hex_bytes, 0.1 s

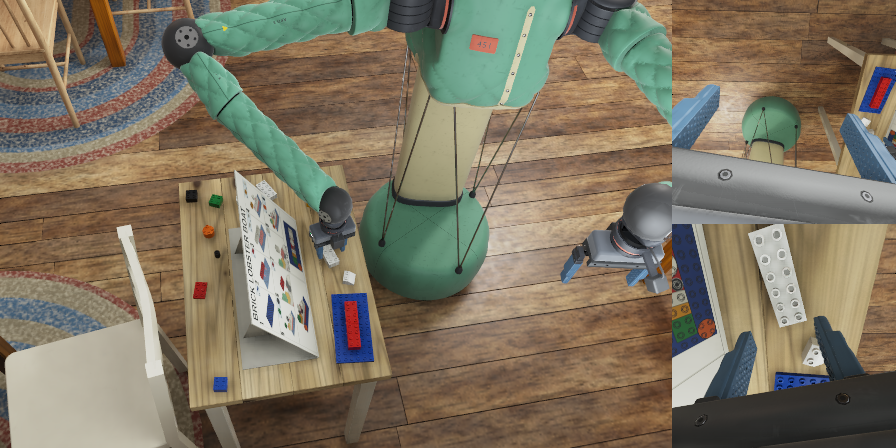R 51 1394 831, 0 100 0, 92 0 39, 53. L 518 942 519, 0 100 0, -100 0 3, 110. Base. Camera 1467, 4 84 55, 100 -5 0

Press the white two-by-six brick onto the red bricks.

88B8188347FF7FB7D383D800800800800800800000800800800
